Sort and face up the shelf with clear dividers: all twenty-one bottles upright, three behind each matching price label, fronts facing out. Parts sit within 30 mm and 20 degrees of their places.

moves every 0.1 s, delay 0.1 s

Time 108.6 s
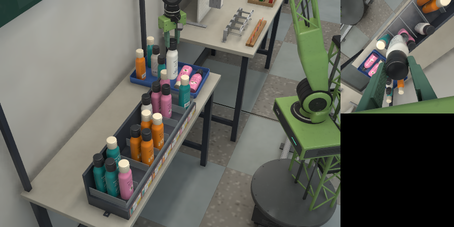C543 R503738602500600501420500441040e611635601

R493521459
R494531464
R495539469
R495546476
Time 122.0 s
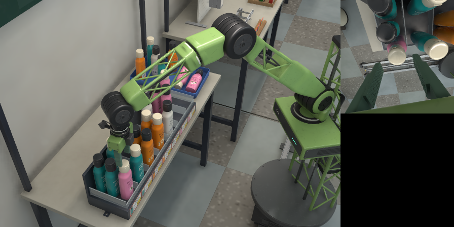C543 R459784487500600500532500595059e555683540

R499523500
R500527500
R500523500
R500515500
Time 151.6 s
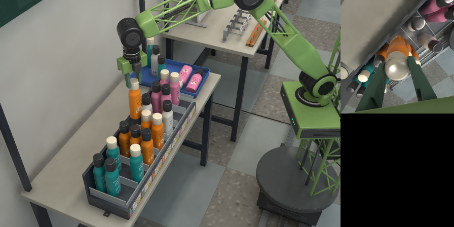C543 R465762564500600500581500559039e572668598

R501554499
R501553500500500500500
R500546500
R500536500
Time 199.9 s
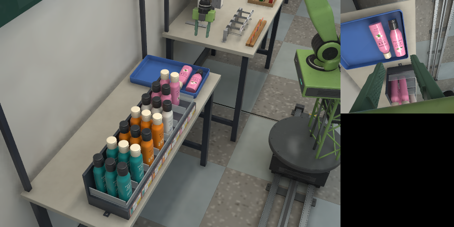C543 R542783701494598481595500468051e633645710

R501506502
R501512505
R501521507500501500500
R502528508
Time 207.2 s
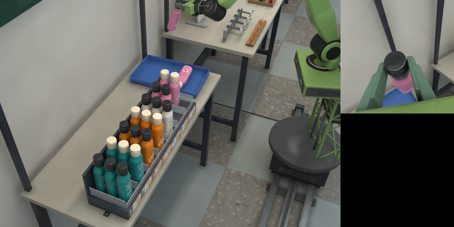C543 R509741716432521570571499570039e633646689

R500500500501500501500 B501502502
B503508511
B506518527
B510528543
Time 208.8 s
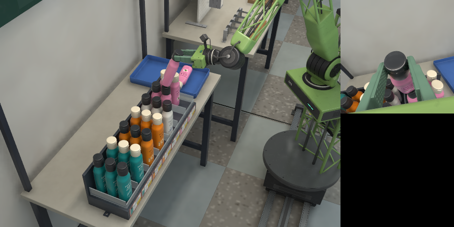C543 R506741597410520539539500592039e630646619

hold
hold
R500493501499501500500
R500488502498503500500
R500491505497506498500
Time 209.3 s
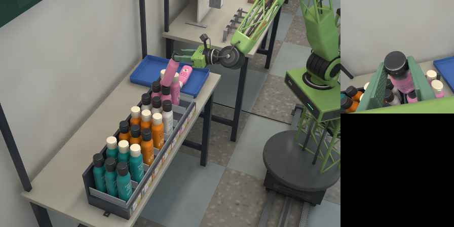C543 R506740597410521539540500592039e631646619

R499501506496509494500
R500513506493513490500
R502523503491515486500
R501531501491513487500
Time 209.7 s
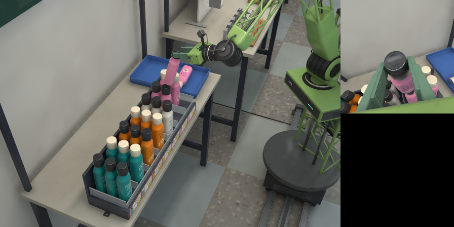C543 R506740600419532549552502585039e630646619

R501535501493509490500
R501542502497505495500
R500548501
R500551500500500500500
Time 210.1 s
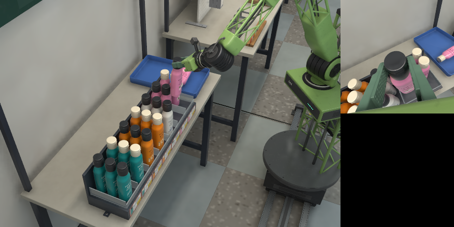C543 R507756600433549556564501577039e623651615

R500551501
R500550501500500499500
R500549500
R501541500
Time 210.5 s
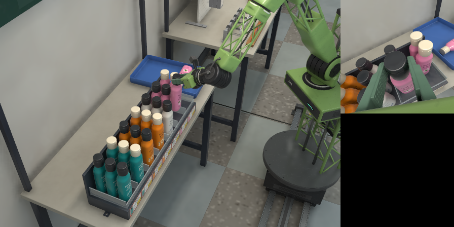C543 R506778600433549556564501577039e612660608

R501533500
R501522500
R500513500
R501505500
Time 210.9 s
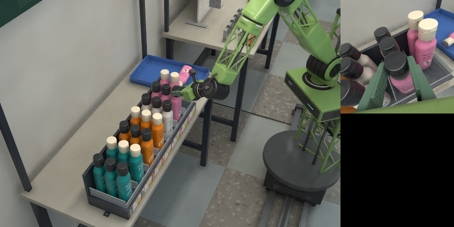C543 R506794600433549556564500577039e603668602

hold
hold
R500500500
R500501500500500500520
hold
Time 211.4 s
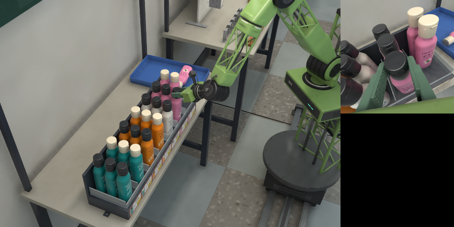C543 R506795600433549556564500577039e603668602

hold
hold
hold
hold
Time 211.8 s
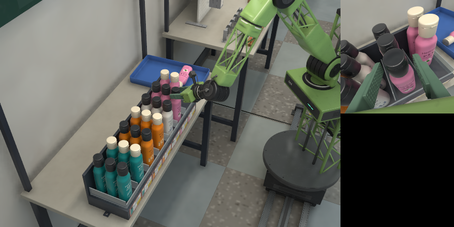C543 R506795600433549556564500577059e603668602

hold
hold
R500500502
hold
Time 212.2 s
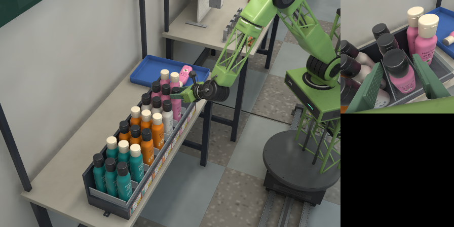C543 R506795600433549556564500577059e603668602

hold
hold
hold
R500492500500500500517
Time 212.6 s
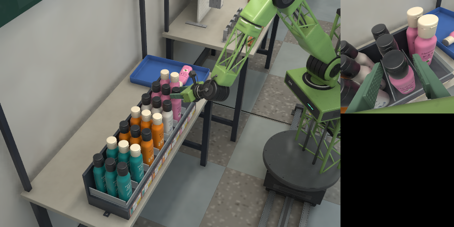C543 R506795601433549556564500577059e603668602

R500484501
R501471504
R501464510
R503464525
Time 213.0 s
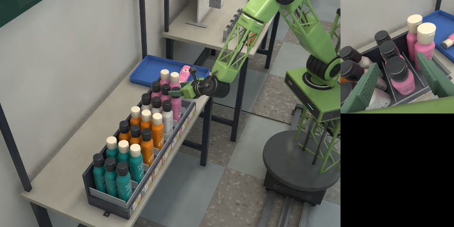C543 R506788601433549556564500577076e607664605

R504473539500500499500
R505486549501501497500
R506494553503502495500
R506500555508500488500
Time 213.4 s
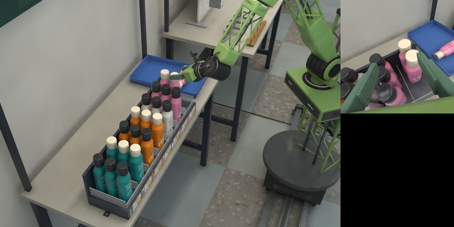C543 R508776617434550556564499576076e613655617

R507501554511497481500
R507502548512495476500
R506501542512493474500
R506501539511491474500
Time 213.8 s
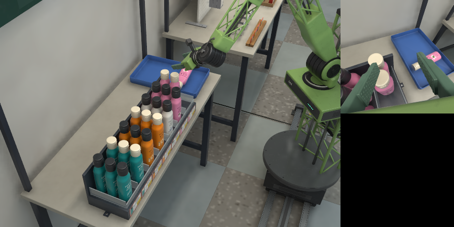C543 R511777641448558562555467577076e613651632

R506502539509489474500
R505504538507489474500
R505506538506488475500
R505508537504487475500
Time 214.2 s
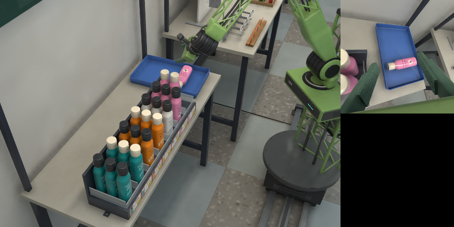C543 R513778656460566563529444577076e612650639

R506511536503486474500
R506515535502485474500
R505518534501484475500
R505521532499483476500
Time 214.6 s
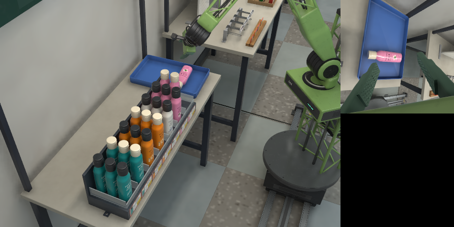C543 R515784674476577559484436576076e608651651

R504525529498482476500
R504527526497481476500
R504530523496480477500
R504532521494479478500
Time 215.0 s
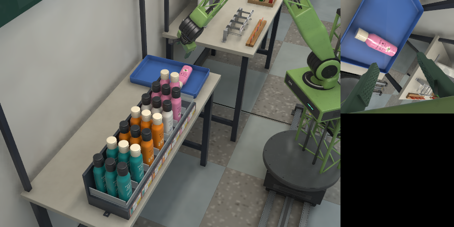C543 R517793685488584553449449569076e602654658

R503534518493478479500
R503536516493478480500
R503540513492479482500
R503546511492481483500
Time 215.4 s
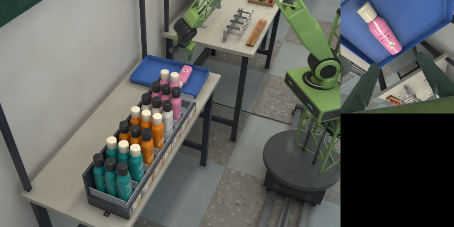C543 R518808693500590543417476550076e592661666

R502546509493485486500
R501541504496492491500
R501530502498497496500
R500520501
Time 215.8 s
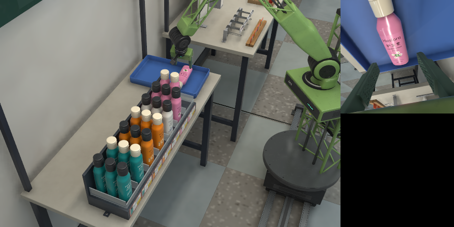C543 R519827697511593536405498533076e579673671

R500511501
R500503500500500500500
hold
hold
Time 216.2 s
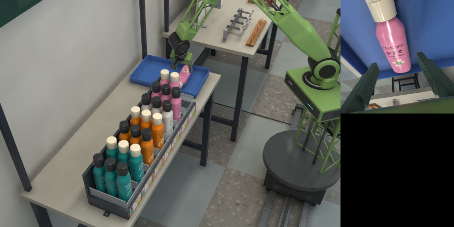C543 R519832697512593535405500532076e575677672

hold
R500504499
R500510499
R500519499
R500526500
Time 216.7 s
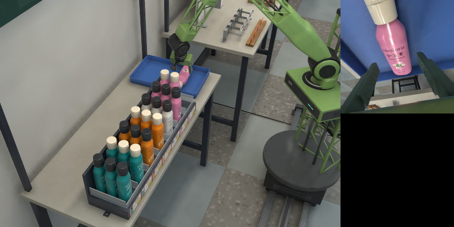C543 R519835697511593535405500532076e574678672

R500527500
R500522500
R501515500
R501510500
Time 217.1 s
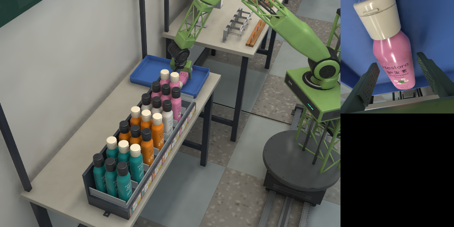C543 R519845697512593535405500532076e568685672

hold
hold
R500500500
R500500500500500500460
R500500500500500500460
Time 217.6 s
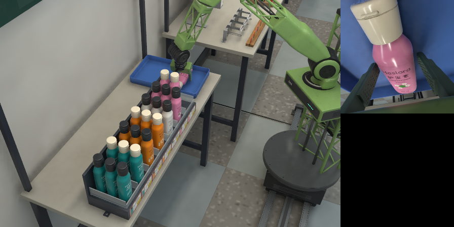C543 R519847697512593535405500532076e566686672

R500500500500500500460
R500500500500500500463
hold
hold
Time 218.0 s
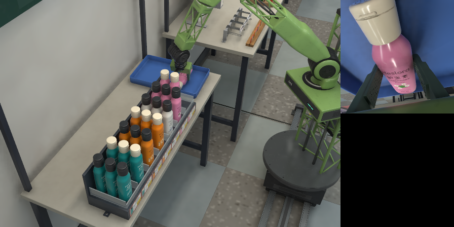C543 R519847697512593535405500532057e566686672

hold
hold
R500493500
R500484500
R500468500
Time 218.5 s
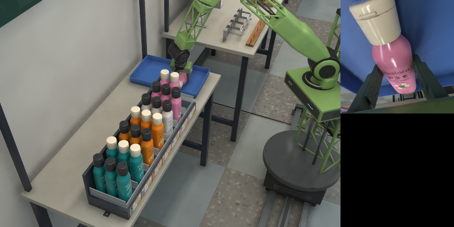C543 R519846697512593535405500532056e567686672

R499454499
R499446496499502504500
R498446492497504509500
R498448487493508514500
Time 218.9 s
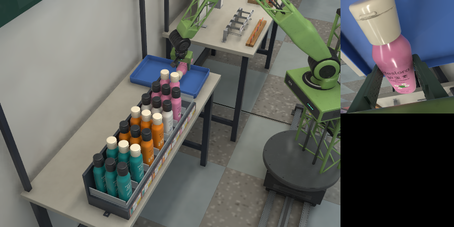C543 R519826695508594533406496534056e578674671

R497450481489511518500
R496453476486514521500
R495455473485517522500
R495457472484518523500
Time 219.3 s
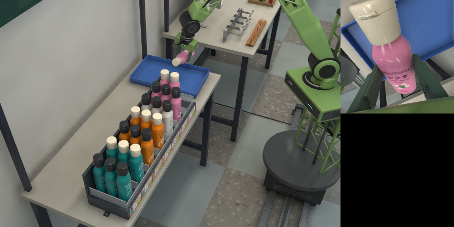C543 R517803685483597515420477555056e603654671

R496457472484518523500
R497457472485518523500
R498457471485518523500
R499461473487517521500
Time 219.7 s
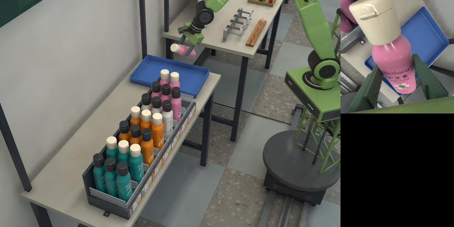C543 R516787675457590503444470577056e618645670

R500464476489516518500
R499466474489516518500
R500464470489517519500
R501465468489518520500
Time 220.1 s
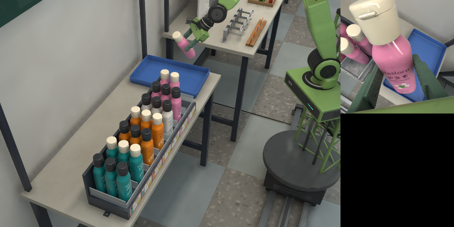C543 R516770662431572502477475594056e636637663

R501471466489519519500
R501480465490520518500
R500489465492521517500
R500495466493522515500
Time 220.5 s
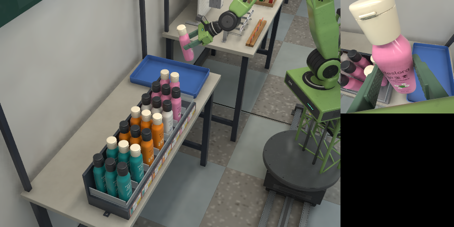C543 R517761647417553516512488599056e639636652

R498498465495521514500
R498500463497519513500
R498502463498514510500
R498503464499507506500
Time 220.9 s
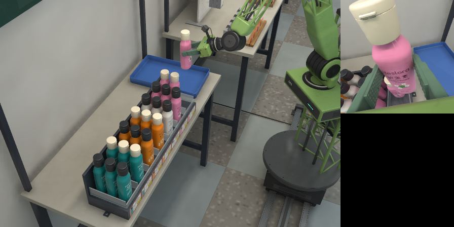C543 R516760634416540536538498593056e633640640

R498503472
R499503482500499501500
R500502492
R500501497
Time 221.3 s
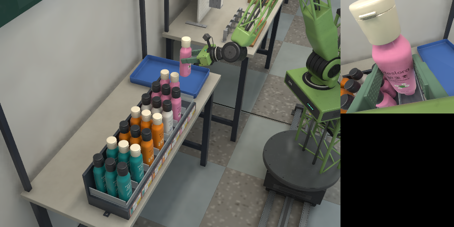C543 R516762623415537538541500591056e629644630

hold
hold
R500505500500498500500
R500512499500497500500
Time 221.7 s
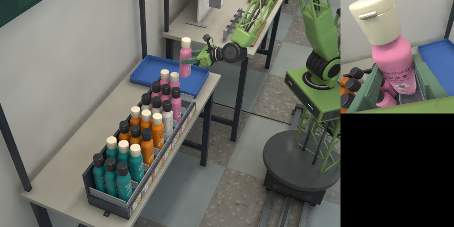C543 R516762623415537537540500592056e628644630

R500525499500496500500
R500535499501495501500
R500544499
R500548500500499500500
